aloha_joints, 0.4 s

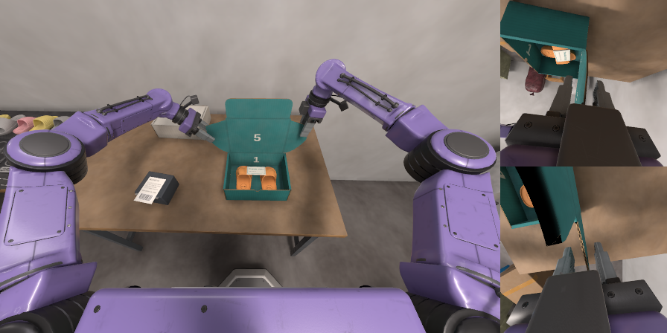R joints 101 31 80 61 -41 -105 -28, 640 -212 234, 2 12 -99, 100 -1 2, 35. L joints 105 31 53 56 7 -78 111, 646 159 200, 1 -71 -71, 100 -1 2, 37. Torso joints 745. Base. Head 0 53. Camera 125 0 673, 61 0 -80, 0 -100 0
[1.826, 0.543, 0.921, 0.981, 0.128, -1.369, 1.933, 0.39, 1.769, 0.545, 1.400, 1.057, -0.715, -1.841, -0.481, 0.38, 0.745, 0.000, 0.000, 0.000, -0.001, 0.921]

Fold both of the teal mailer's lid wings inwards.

[1.828, 0.544, 0.920, 0.984, 0.128, -1.369, 1.934, 0.21, 1.769, 0.546, 1.400, 1.059, -0.715, -1.841, -0.480, 0.22, 0.745, 0.000, 0.000, 0.000, -0.001, 0.921]
